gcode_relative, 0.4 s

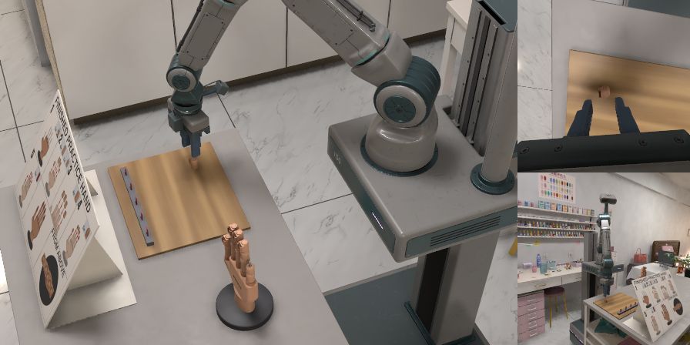R 441 -293 75, 1 0 -100, -23 97 0, 33. Base. Camera 796 1143 1470, -24 -66 -71, -93 35 -1

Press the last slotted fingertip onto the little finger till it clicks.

G91 G1 X-0.6 Y-2.7 Z-1.5 A0.1 B0.3 C-0.3 S32.6
